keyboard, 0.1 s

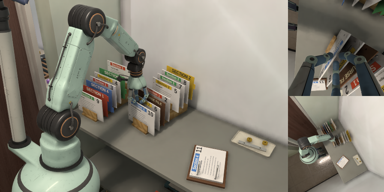R -28 787 1225, 4 100 4, 73 -6 68, 17, tips 0 -17 147, 14 9 146, -15 8 147. Base. Camera 949, 0 53 85, 100 0 0

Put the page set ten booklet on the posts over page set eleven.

> a1 f5 x6 thumb 0 4 1 index -2 -2 0 middle 4 -2 0
